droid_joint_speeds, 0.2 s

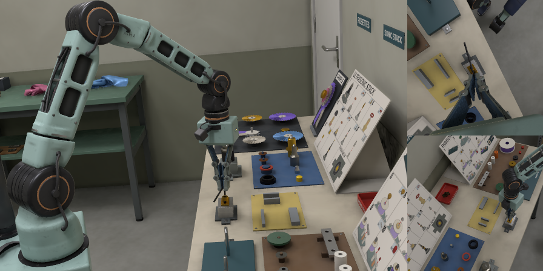R joints -30 25 -10 103 5 52 -39, 476 181 86, 0 0 -100, -83 55 0, 3. Torso joints 273. Base. Camera 131 -1048 646, 23 92 -31, 96 -27 -10

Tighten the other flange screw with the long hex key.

[0.25, 0.01, 0.30, -0.03, -0.16, 0.00, -2.00, 1.00, 0.003, 0.000, 0.000, 0.00]
